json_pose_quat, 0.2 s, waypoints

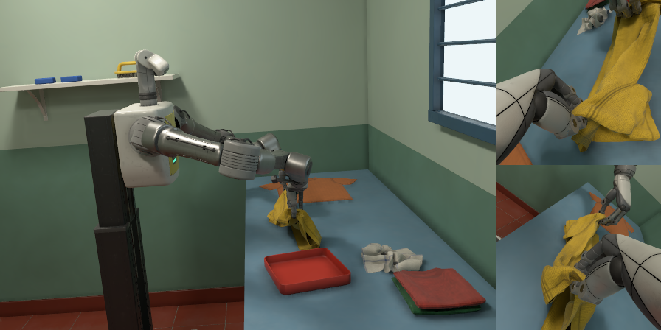R 554 -109 909, 0 0 -100, 0 100 0, 1, tips 18 44 132, 24 61 135, 7 62 135, -11 58 132. L 567 182 902, -1 1 -100, -79 61 1, 1, tips 18 -45 133, 25 -61 135, 6 -62 134, -11 -58 132. Base. Camera 406 -1787 1482, 0 98 -22, 100 -1 -7
{"right": {"position": [0.554, -0.109, 0.909], "rotation": [0.002, -0.001, -1.000, 0.002], "gripper": 0.001, "thumb": [0.018, 0.044, 0.132], "index": [0.024, 0.061, 0.135], "middle": [0.007, 0.062, 0.135], "ring": [-0.011, 0.058, 0.132]}, "left": {"position": [0.567, 0.182, 0.902], "rotation": [0.001, 0.440, -0.898, -0.005], "gripper": 0.001, "thumb": [0.018, -0.045, 0.133], "index": [0.025, -0.061, 0.135], "middle": [0.006, -0.062, 0.134], "ring": [-0.011, -0.058, 0.132]}, "base": [0.000, 0.000, 0.000]}

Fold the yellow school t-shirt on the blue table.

{"right": {"position": [0.570, -0.109, 0.925], "rotation": [0.002, -0.001, -1.000, 0.004], "gripper": 0.000, "thumb": [0.018, 0.056, 0.128], "index": [0.023, 0.053, 0.132], "middle": [0.007, 0.059, 0.133], "ring": [-0.011, 0.057, 0.132]}, "left": {"position": [0.580, 0.183, 0.916], "rotation": [0.001, 0.421, -0.907, -0.005], "gripper": 0.000, "thumb": [0.019, -0.055, 0.128], "index": [0.023, -0.053, 0.132], "middle": [0.006, -0.060, 0.133]}}
